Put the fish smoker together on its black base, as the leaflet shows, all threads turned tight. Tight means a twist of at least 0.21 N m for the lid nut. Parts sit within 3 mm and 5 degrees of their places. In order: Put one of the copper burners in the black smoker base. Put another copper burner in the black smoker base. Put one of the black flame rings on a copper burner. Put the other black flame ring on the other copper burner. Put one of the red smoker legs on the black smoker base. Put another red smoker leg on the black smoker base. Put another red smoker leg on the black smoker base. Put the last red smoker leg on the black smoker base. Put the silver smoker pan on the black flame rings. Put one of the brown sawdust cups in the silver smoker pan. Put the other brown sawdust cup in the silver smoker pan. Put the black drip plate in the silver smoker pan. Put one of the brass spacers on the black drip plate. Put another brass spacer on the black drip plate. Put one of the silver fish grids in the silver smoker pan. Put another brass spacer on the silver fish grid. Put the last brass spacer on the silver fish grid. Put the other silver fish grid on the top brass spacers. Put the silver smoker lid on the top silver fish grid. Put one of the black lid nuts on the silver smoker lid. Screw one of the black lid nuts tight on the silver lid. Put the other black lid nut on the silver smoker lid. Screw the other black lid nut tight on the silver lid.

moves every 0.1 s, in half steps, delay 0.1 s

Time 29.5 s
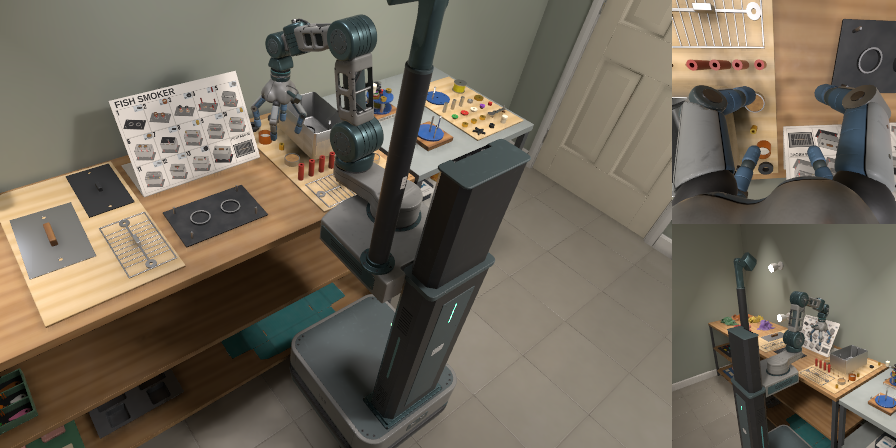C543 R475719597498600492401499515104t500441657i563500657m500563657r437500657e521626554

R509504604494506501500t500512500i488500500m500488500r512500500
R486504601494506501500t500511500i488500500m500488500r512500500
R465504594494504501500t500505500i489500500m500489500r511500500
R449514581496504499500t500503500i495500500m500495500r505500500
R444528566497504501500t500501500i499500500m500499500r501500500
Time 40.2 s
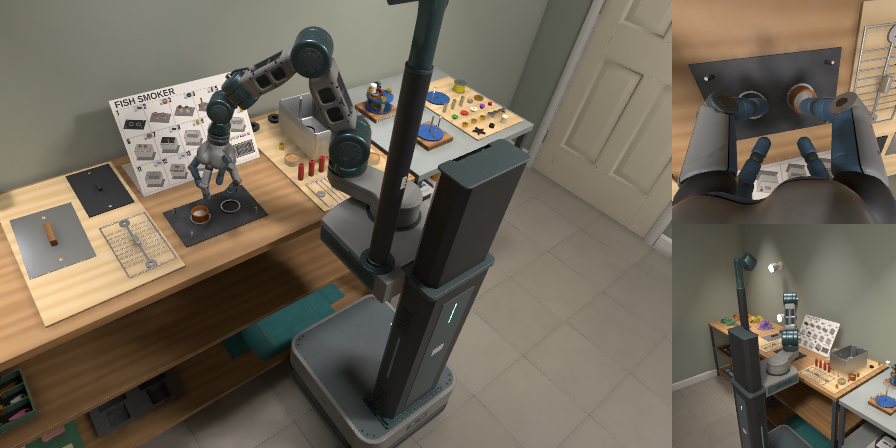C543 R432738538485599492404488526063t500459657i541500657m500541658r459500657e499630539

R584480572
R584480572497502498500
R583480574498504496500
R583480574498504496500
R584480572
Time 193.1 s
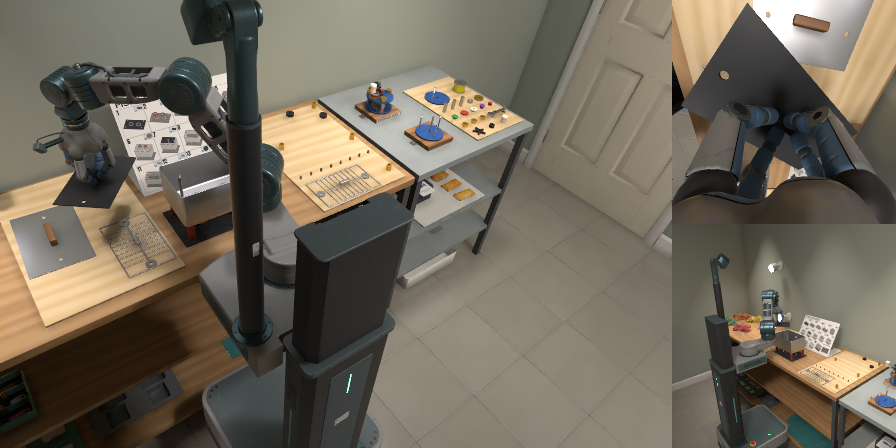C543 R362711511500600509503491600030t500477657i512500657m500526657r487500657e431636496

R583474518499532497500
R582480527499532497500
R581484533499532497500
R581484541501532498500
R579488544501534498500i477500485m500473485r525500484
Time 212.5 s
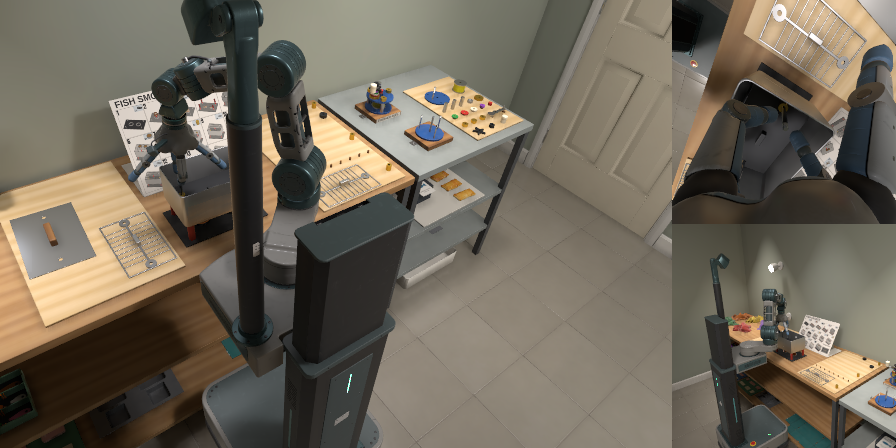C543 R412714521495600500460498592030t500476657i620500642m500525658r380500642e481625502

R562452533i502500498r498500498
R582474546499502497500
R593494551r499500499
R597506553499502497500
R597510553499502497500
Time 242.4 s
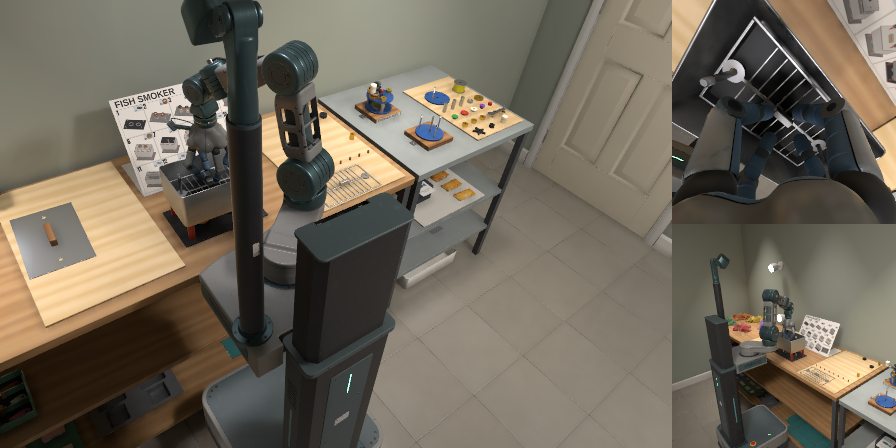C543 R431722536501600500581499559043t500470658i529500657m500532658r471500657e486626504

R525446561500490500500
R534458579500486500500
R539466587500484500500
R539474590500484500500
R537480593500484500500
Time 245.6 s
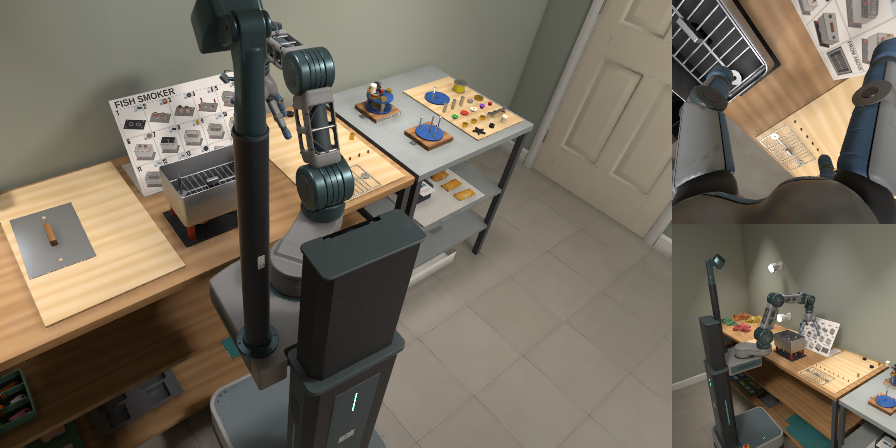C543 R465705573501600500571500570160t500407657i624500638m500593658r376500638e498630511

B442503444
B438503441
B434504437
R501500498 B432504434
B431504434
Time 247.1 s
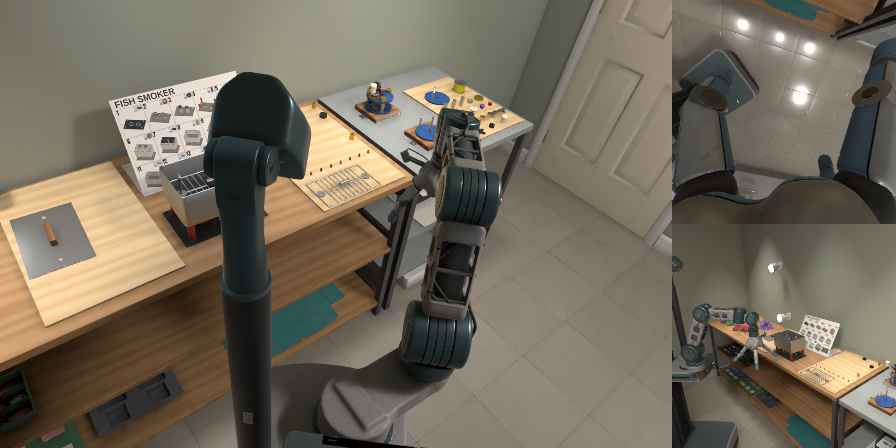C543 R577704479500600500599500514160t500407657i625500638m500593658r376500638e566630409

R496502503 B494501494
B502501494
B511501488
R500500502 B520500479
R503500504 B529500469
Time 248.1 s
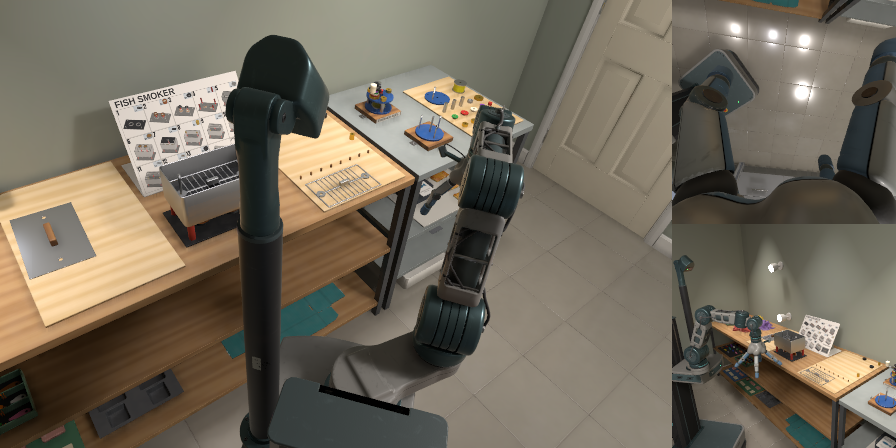C543 R601704488500600500600500498160t500407657i625500638m500593658r376500638e579630420

B564496440
B567496439
B569495437
B570495436
B570495438
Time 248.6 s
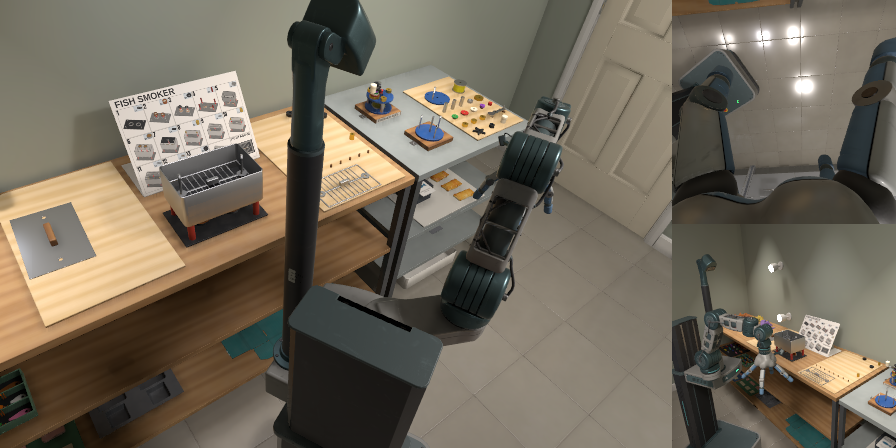C543 R640704502500600499597500476160t500407657i625500638m500593658r376500638e604630440

B569495441
B566495442
B563496447
B558496452
B553497456
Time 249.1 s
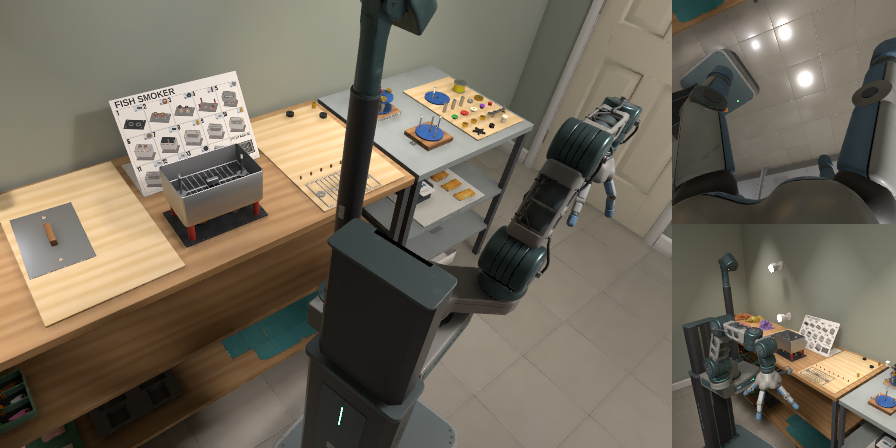C543 R684705507500600500589500454160t500407657i625500638m500593658r376500638e634630456

B547497461
B540498467
B532498473
R497498500 B524498481
B516499488
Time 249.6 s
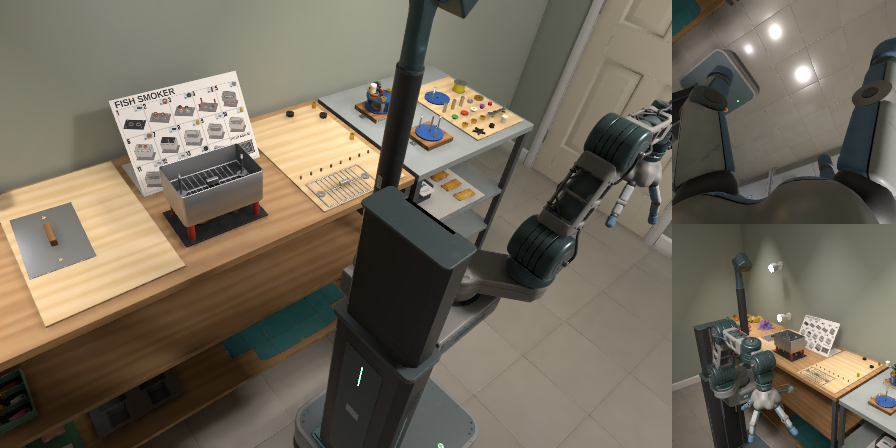C543 R712705505500600500581500441160t500407657i625500638m500593658r376500638e655630462

B508499496
B502499501
B502499506
R500500500 B505499512
B508499521
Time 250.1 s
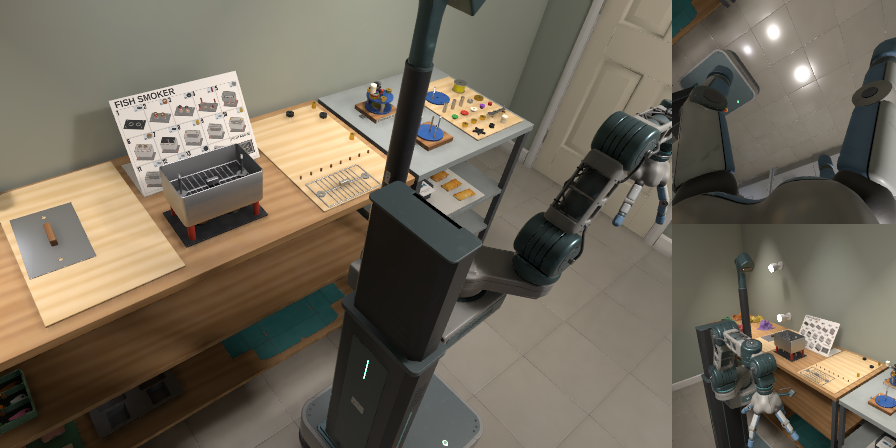C543 R716704507500600500580500440160t500407657i625500638m500593658r376500638e659630464

R500502503 B510499530
R498498503e504504495 B512499538
B514499545
B517500552
R499502501 B519500559
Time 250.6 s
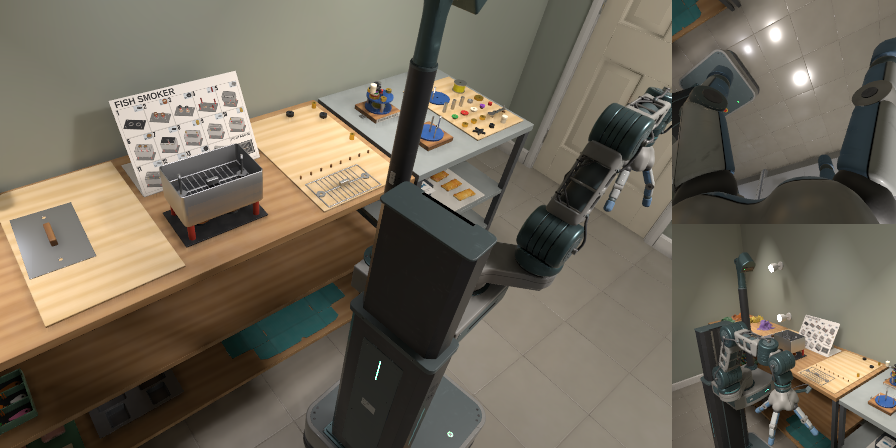C543 R713704525500600500586500449160t500407657i625500638m500593658r376500638e661631475

B521500566
R499500501 B523501572
B524501578
B525502582
B527502585
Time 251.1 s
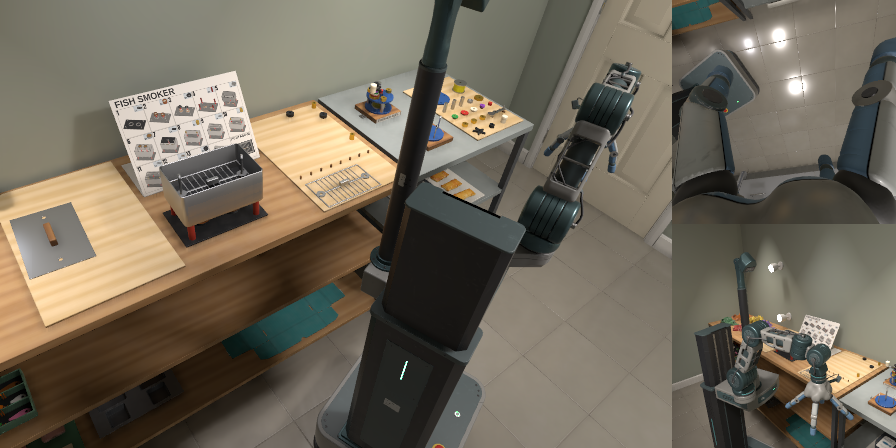C543 R700705559500600500595500469160t500407657i625500638m500593658r376500638e661631500

B528502588
B529503590
B530503593
B530503592
B530503591
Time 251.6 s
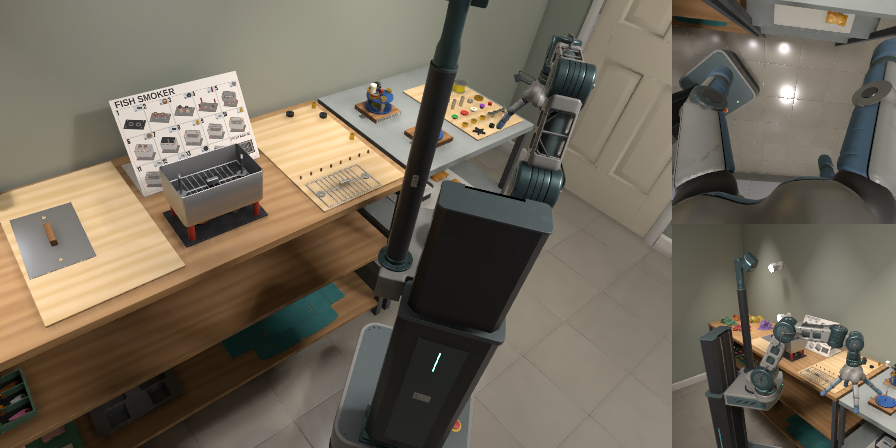C543 R671704600500600500600500499160t500407657i625500638m500593658r376500638e651631531

B530503591
R498500500 B530504590
B530504588
B529503583
B528503578
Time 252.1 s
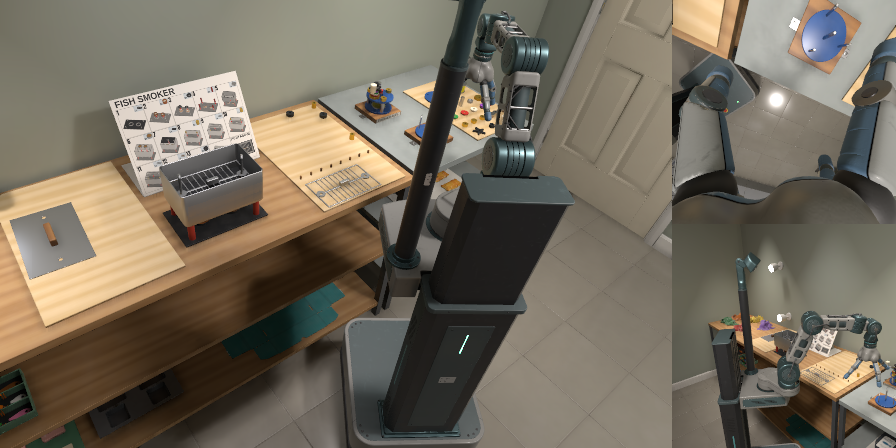C543 R627705632500600499595500532160t500407657i625500638m500593658r376500638e631631561

B527503576
B526503573
R500500500 B524503567
B522503561
B520503555
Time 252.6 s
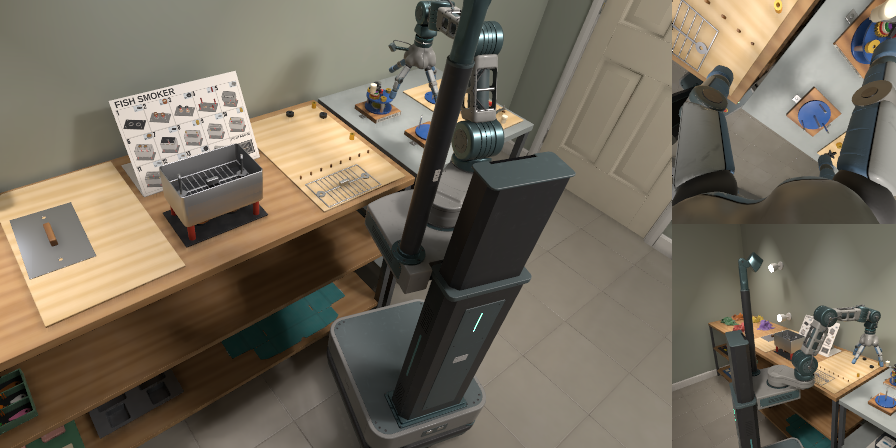C543 R582705647500600500582500558160t500407657i625500638m500593658r376500638e606631580

B518502549
R502498501 B517502544
B515502539
B512502534
R501500498 B509502526
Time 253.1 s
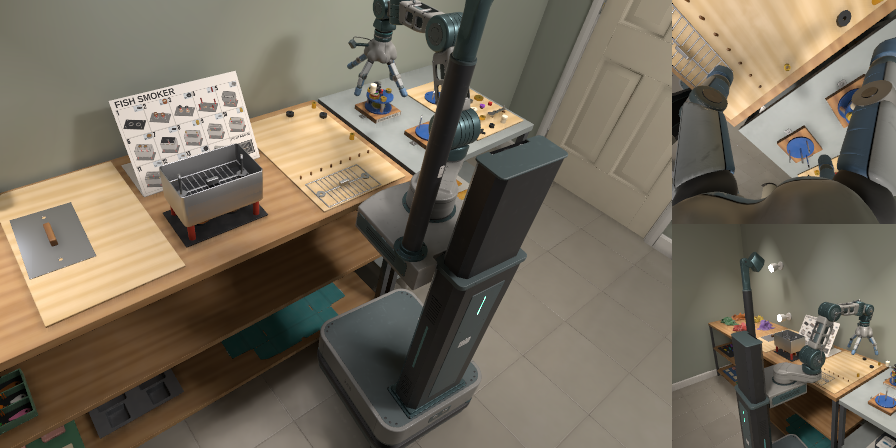C543 R551704650500600500569500572160t500407657i625500638m500593658r376500638e587631588

B507502520
R503500499 B505502514
R502500501 B502502508
hold
hold
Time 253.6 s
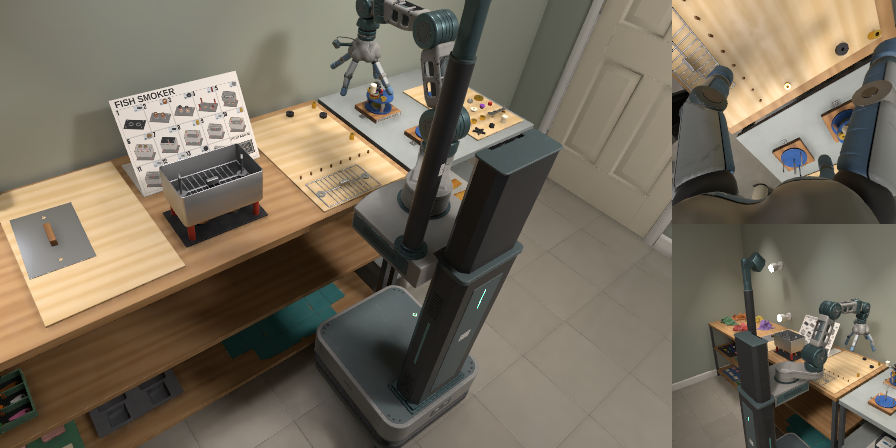C543 R540705649501600500564500576160t500407657i625500638m500593658r376500638e580631590

hold
B500500500
B503500500
B509500500
B513500499
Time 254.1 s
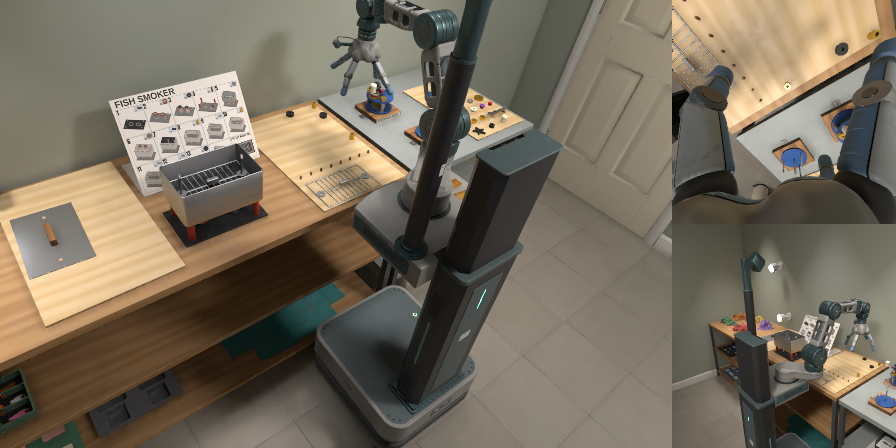C543 R540704649500600500564500577160t500407657i625500638m500593658r376500638e580631591

hold
hold
hold
hold
hold
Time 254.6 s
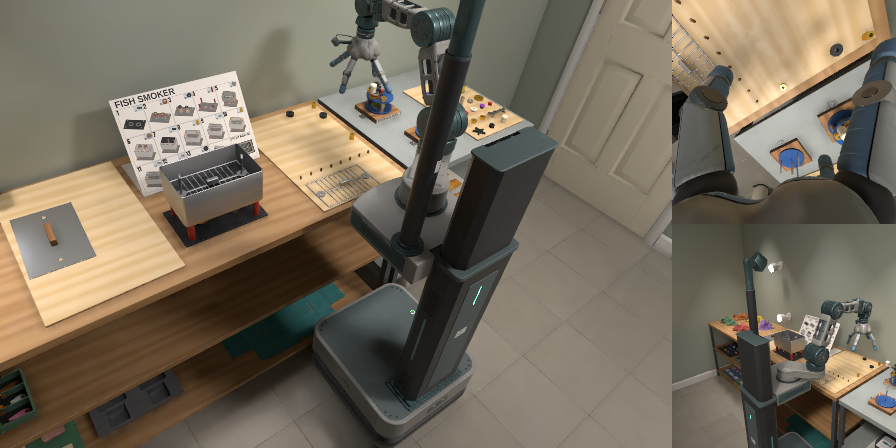C543 R539704652500600500565500576160t500407657i625500638m500593658r376500638e578631593

hold
hold
hold
hold
hold
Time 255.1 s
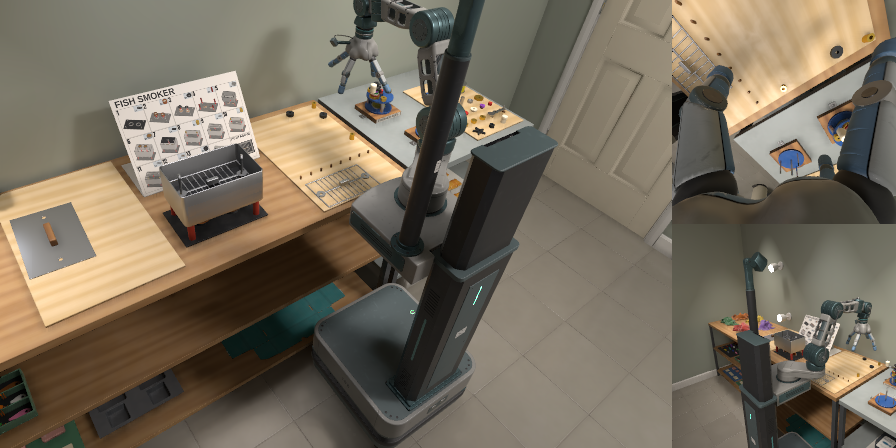C543 R538704652500600500564500576160t500407657i625500638m500593658r376500638e578631593

R500508500t500505500m500496499
R500518500t500512500m500489499
R501528498t500512500m500489500
R501532498t500512500m500489500
R500532500t500512500m500488500
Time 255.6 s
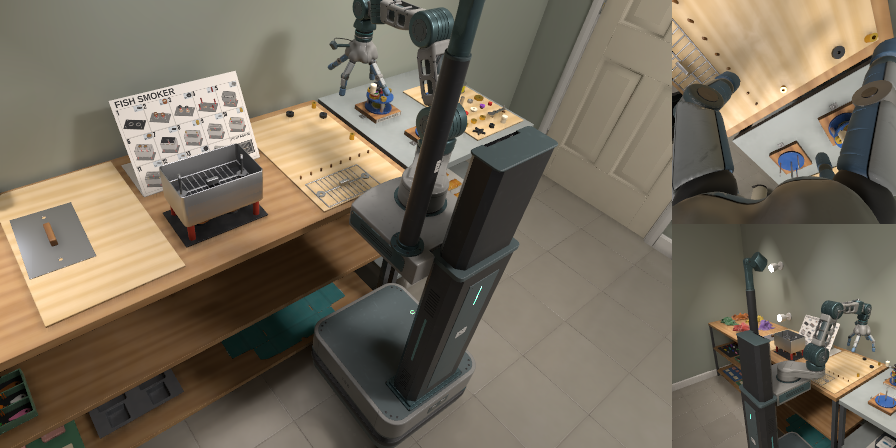C543 R538708652500600500564500576147t500418658i625500638m500584658r376500638e578631594

R500532500t500512500m500489500
R501534498500504500500t500511500m500489500
R501534498497506501500t500512500m500489500
R500534500497508501500t500512500m500489500
R502534501497508501500t500512500m500489500
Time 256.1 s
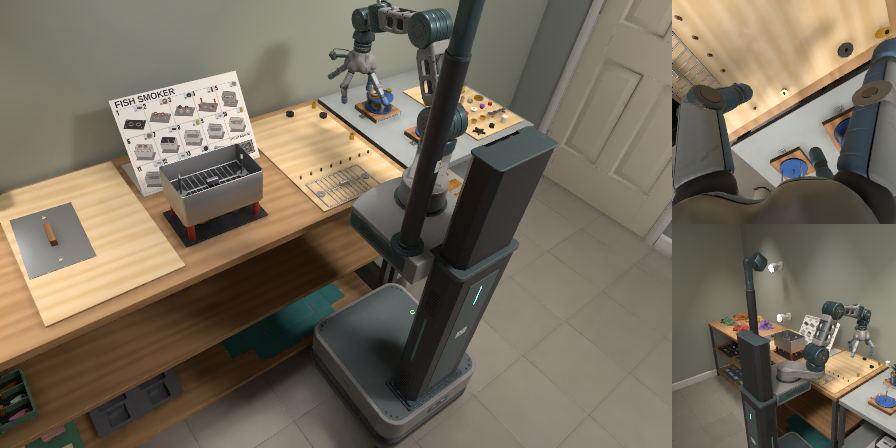C543 R538717652500600499566501575112t500436658i625500638m500567658r376500638e577632596

R501534498499508502500t500512500m500489500
R501534498499508502500t500512500m500488500
R502532501497508501500t500512500m500488500
R502534501497508501500t500512500m500488500
R500534500497506501500t500513500m500487500
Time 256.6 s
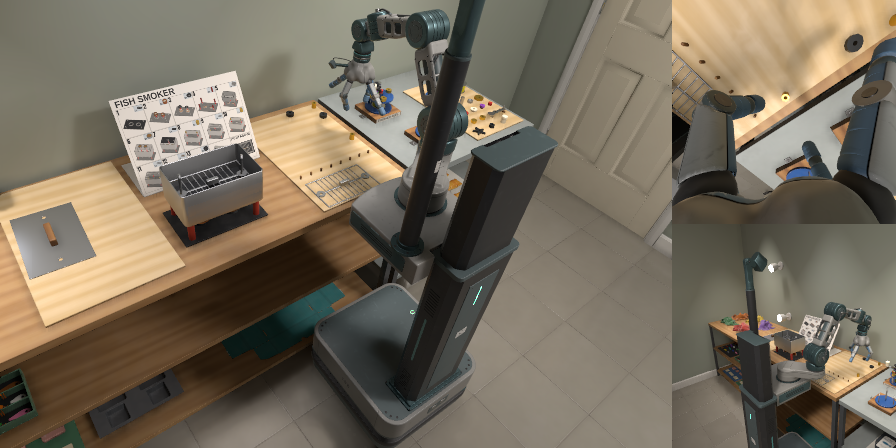C543 R538726652500600497572502570076t500456658i625500638m500550658r376500638e576634599

R501532498498506499500t500513500m500487500
R501532498498508499500t500508500m500487500
R500534500499508502500t500506500m500487500
R501534498499508502500t500504498i499500501m500495498
R502534501497508501500t500511496i497500503m500487495r503500502
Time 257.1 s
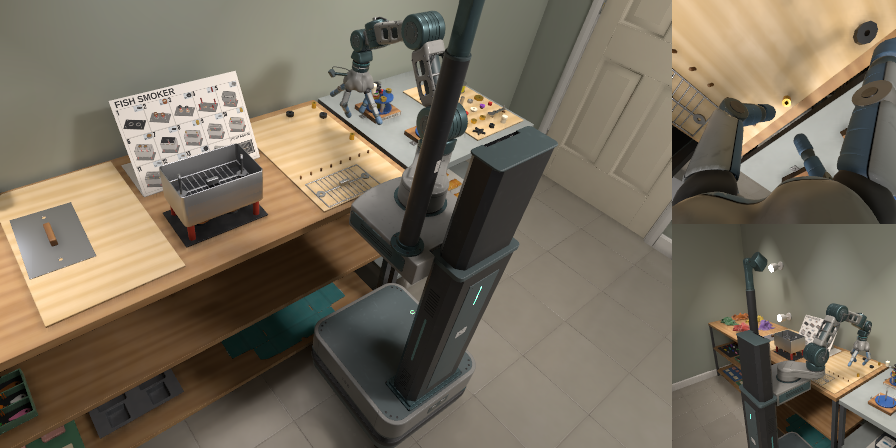C543 R538735652499600495576504565040t500472658i625500638m500531658r376500638e574637602

R500534500497508501500t500503499i499500500m500495498r501500500
R500534500498506499500t500506498i498500502m500488496r503500503
R501532498t500508496i495500504m500484493r505500504
R501532498t500498501i501500499m500503501r498500499e499516509
R503534499t500492504m500509505
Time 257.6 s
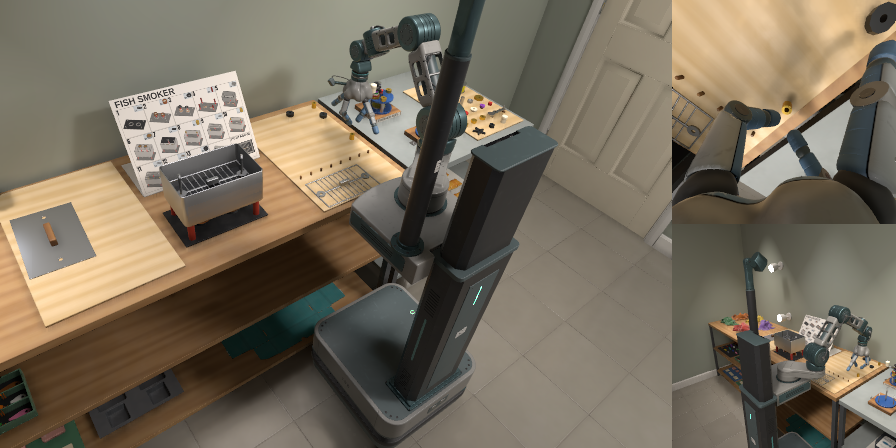C543 R539744652499600493580505560015t500483654i621500641m500516652r379500641e572640606

R503532499
R500526500
R500520500
hold
R500504500m500501500
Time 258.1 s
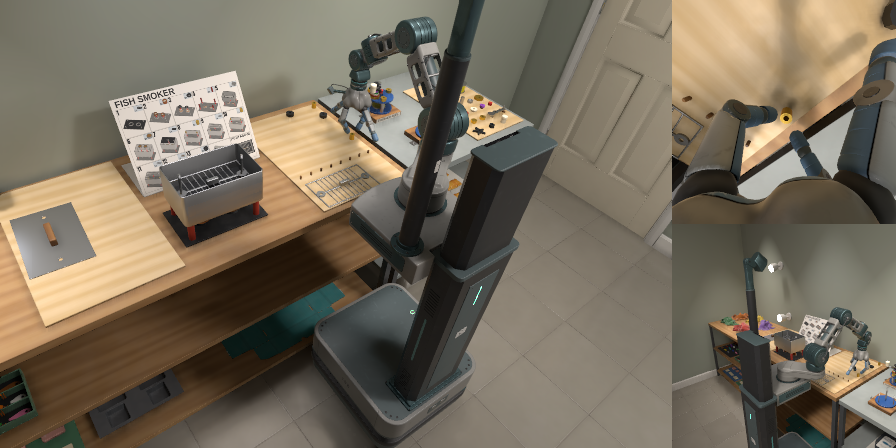C543 R539752652500600493580505560031t500475658i623500639m500525657r376500638e571644608

hold
hold
R499506502
R501516503501502503500
R501522503
R502524501500500500500
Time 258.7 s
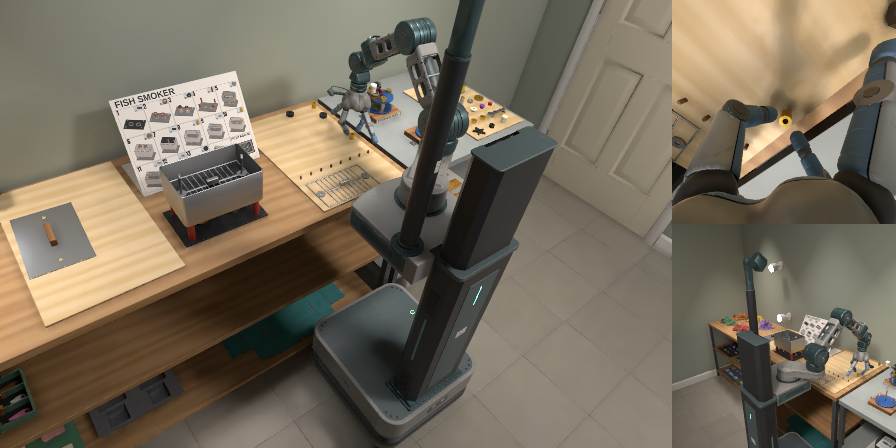C543 R539754652499600493580505560032t500475658i624500639m500526657r376500638e571644609

R498520499
R498512499
hold
hold
R500500500
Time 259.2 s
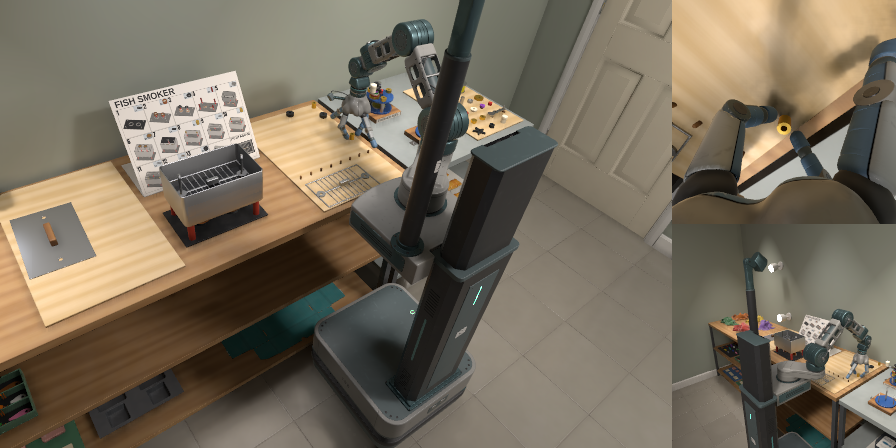C543 R539758652499600493580505560032t500475658i624500639m500526657r376500638e570646611

hold
Rt500505500m500495500
R500502500
Rt500506500
Rt500506500m500495500
Rt500506500m500495500
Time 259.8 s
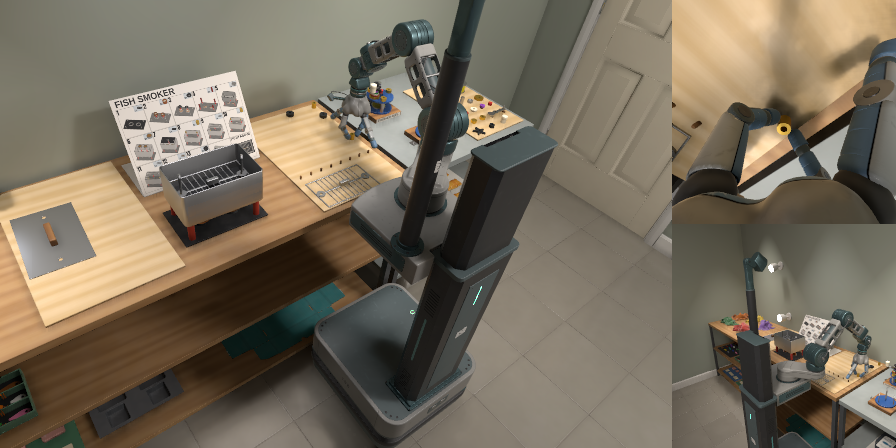C543 R539759652499600493580505560021t500481658i624500639m500521657r376500638e570646611

Rt500506500m500495500
Rt500503498m500497498
R500498500t500508495i496500503m500488493r502500502
R500494500t500512492i493500506m500480488r506500505
R498480499t500513492m500478487r507500506
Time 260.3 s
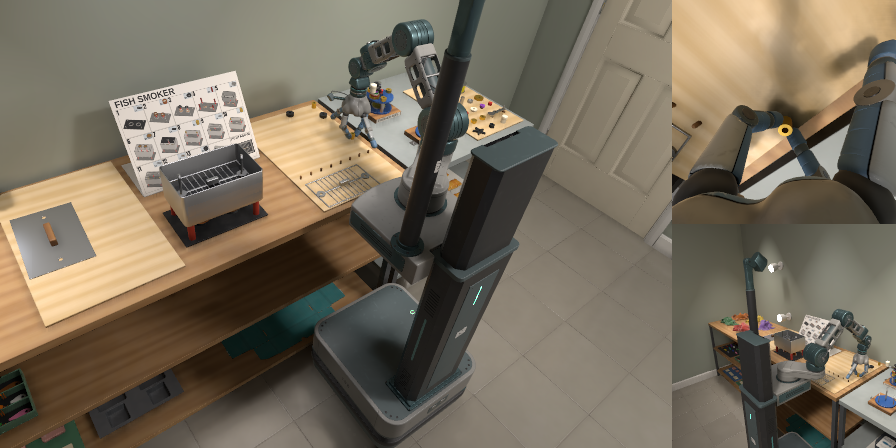C543 R539758652499600493580505560013t500486657i621500640m500518657r377500639e570646611

R496466495i493500505r507500506
R483452482500494500500t500512494i493500505r507500505
R469442463500486500500i493500505r507500505
R452446445502474501500i493500505r507500505
R442456431502466501500i493500505m500479488r507500505
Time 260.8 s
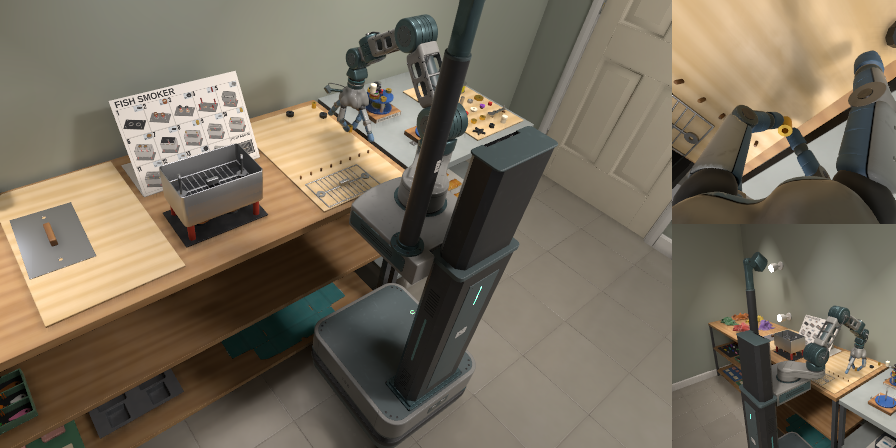C543 R534747647499600494576505565012t500486656i611500648m500517656r388500648e570641605

R435462427500462500500i493500504r507500505
R434462426500462500500i494500504r504500503
R435462427502462501500r501500500
R438462426502462501500i497500502r497500498e486488462
R436462425500462500500i500500499
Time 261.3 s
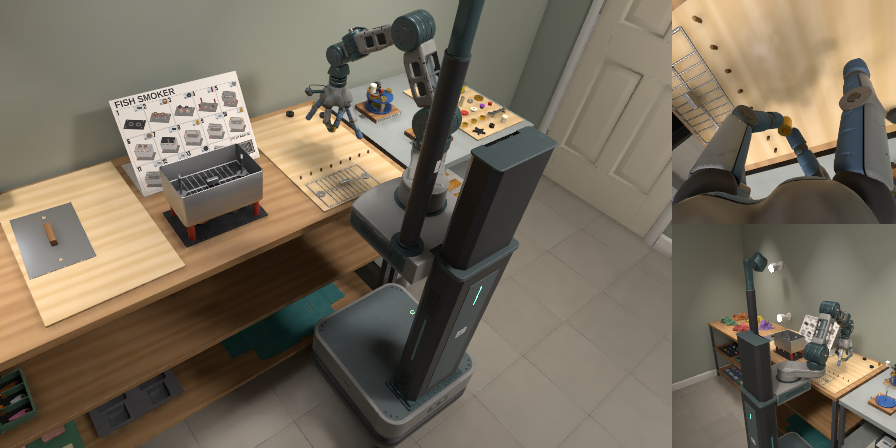C543 R517737627500600496549504587012t500486656i603500654m500517656r394500652e565634593

R435462427500462500500
R434462426500462500500i500500499r498500499
R436462425500462500500i496500502
R438462426500462500500
R435462427500462500500
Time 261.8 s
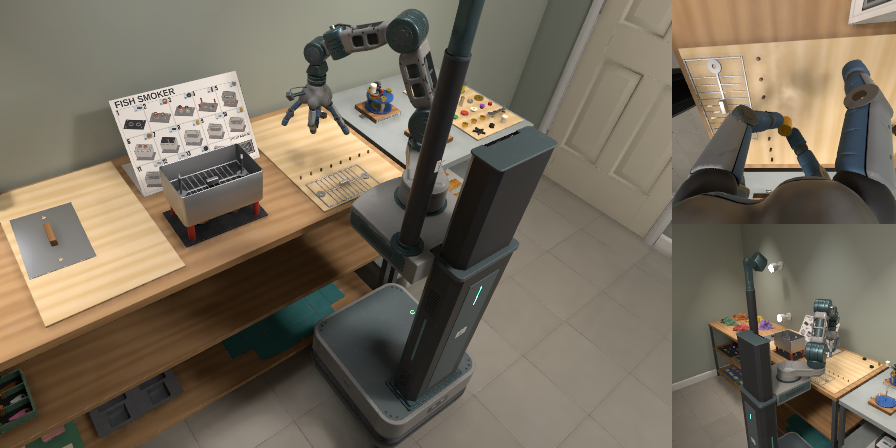C543 R500726607501600497515503599012t500486656i600500654m500517656r391500650e560631584

R434462426500462500500
R436462425500462500500
R436462425500462500500
R435462427500462500500
R435464427500464500500
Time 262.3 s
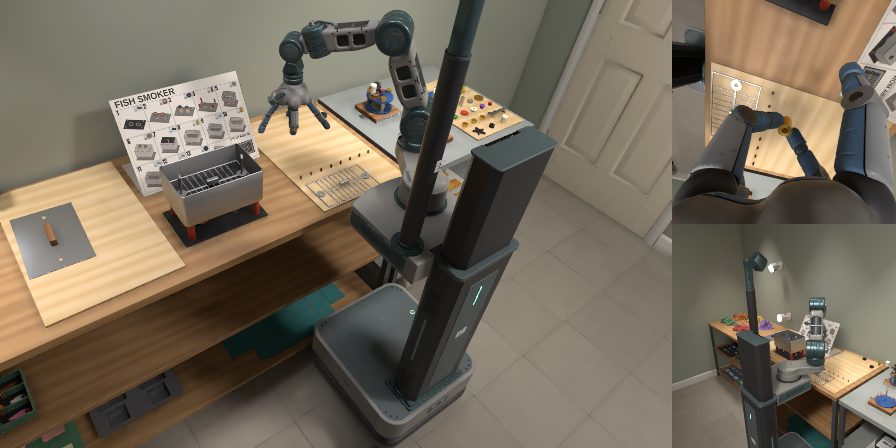C543 R483716588503600498480503598012t500486656i598500656m500517656r391500650e551631577

R435466427500464500500
R436468425500462500500e445516474
R436468425498462499500
R438470426498462499500
R437470428500462500500
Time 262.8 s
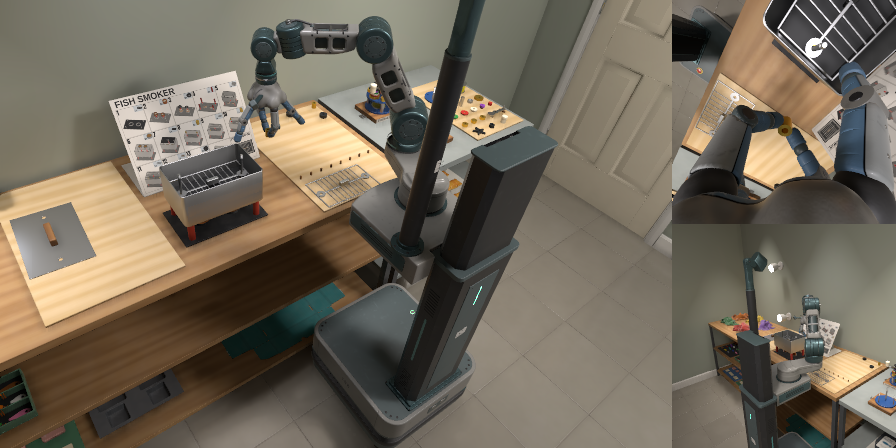C543 R466707568504600499448503585012t500486656i598500656m500517656r391500650e537633570

R439478429500464500500
R443486434500468500500
R453506448500474500500
R466522461500482500500
R481526478500492500500
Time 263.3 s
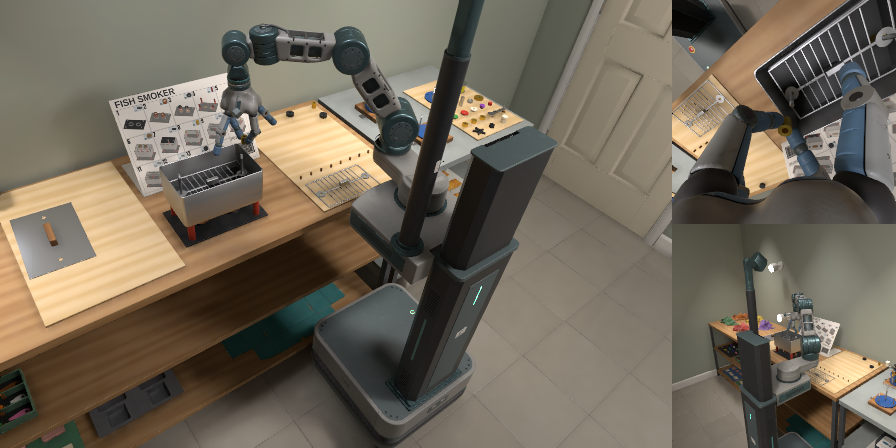C543 R452704551505600500425504566012t500486656i598500656m500517656r391500650e521638561

R492522490
R498512496
hold
hold
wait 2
R504506498
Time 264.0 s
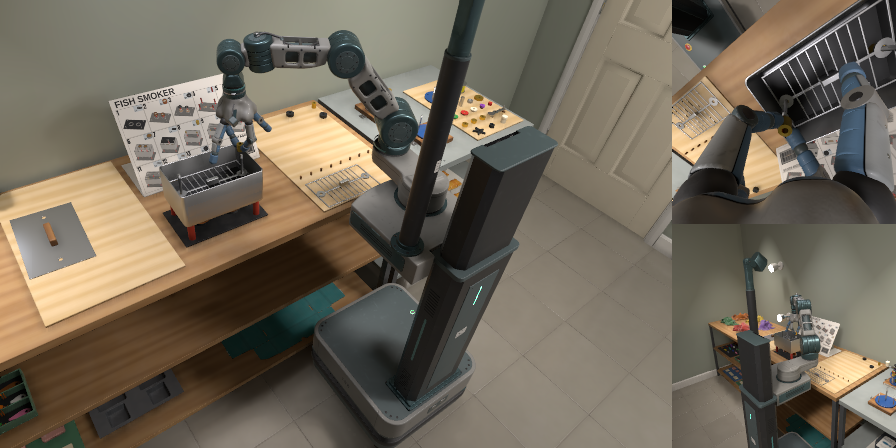C543 R450708549505600500424504565012t500486656i598500656m500517656r391500650e518640559

R507514497503500499500
R506514499
R501512498e498510499
R499510502
R501510503
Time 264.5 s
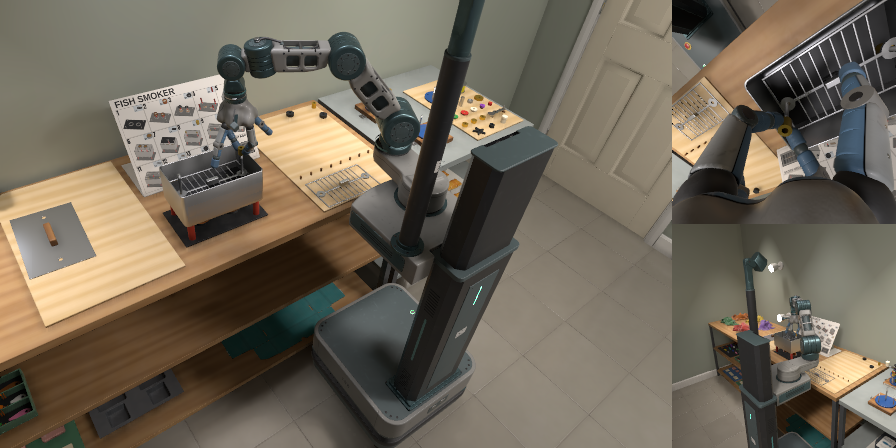C543 R450711549506600501424503565012t500486656i598500656m500517656r391500650e518641558

R500508500
R501508498
R501506498t500511494i499500500m500478487
hold
hold
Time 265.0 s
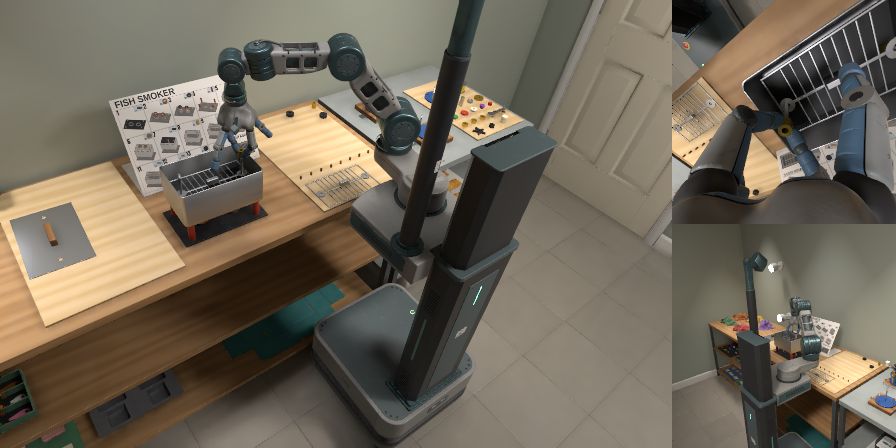C543 R450713549505600501424503565012t500486656i598500656m500517656r391500650e518641558

R500514500
R502530501
R500546500
R501554498
R501550498
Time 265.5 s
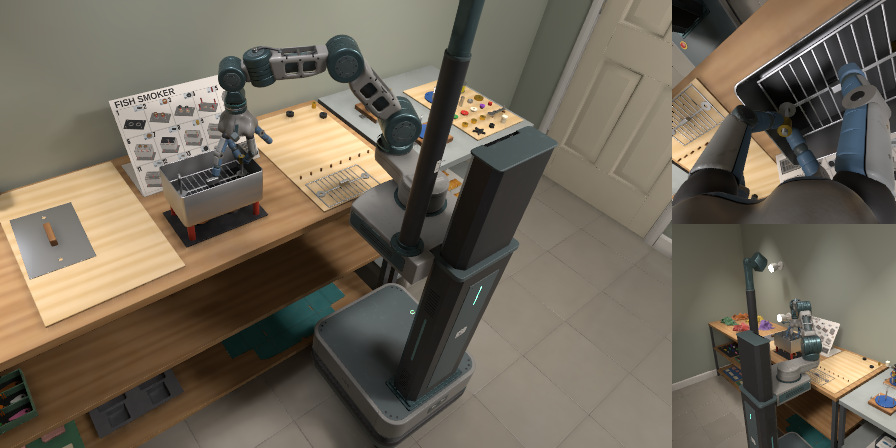C543 R450720549505600502424503565012t500486656i597500656m500517656r391500650e517643558

R503540499
R501528498
R501516498
R501506498
R501502498
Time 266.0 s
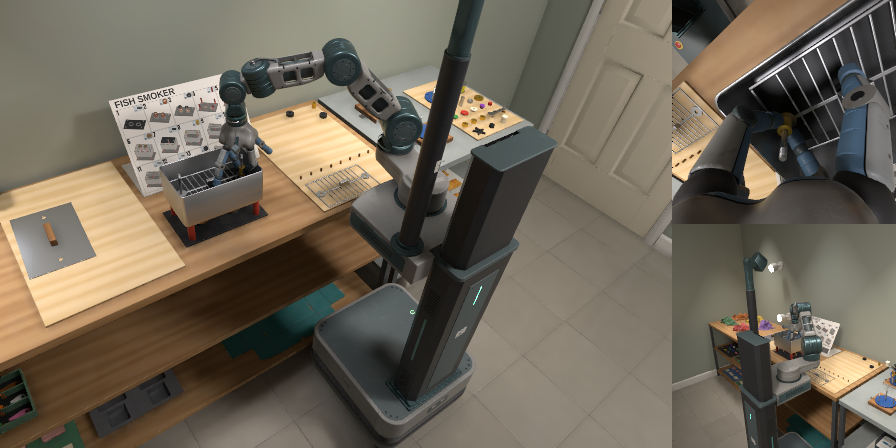C543 R450729549505600502424503565012t500486656i597500656m500517656r391500650e516645558

R501500498
hold
Rt500509496m500483491
R501498498t500503499m500494498
R501496498t500499500m500501500
Rt500497500m500503500
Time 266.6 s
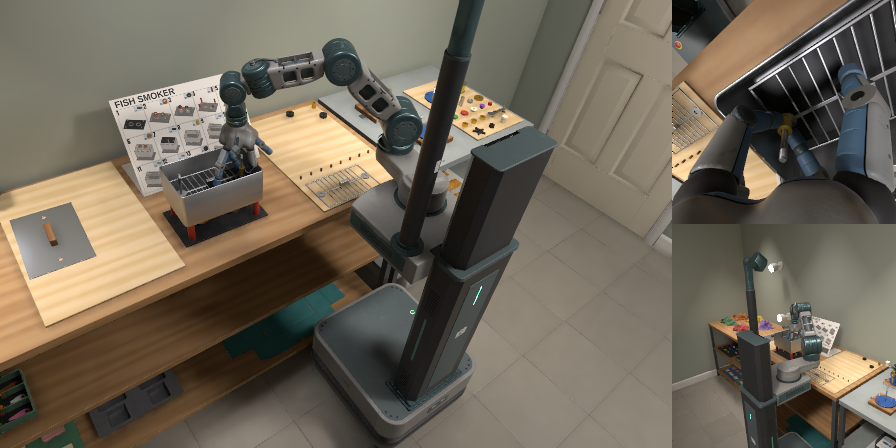C543 R450729549505600502424503565013t500485657i597500656m500517656r391500650e516645558

R501494498t500495499m500504499
R500484500t500492500i512500493m500506499r493500495
R500466500i518500490m500506500r489500492
R500442500t500496501i516500490m500502501
R501422503t500498501i512500492r491500493
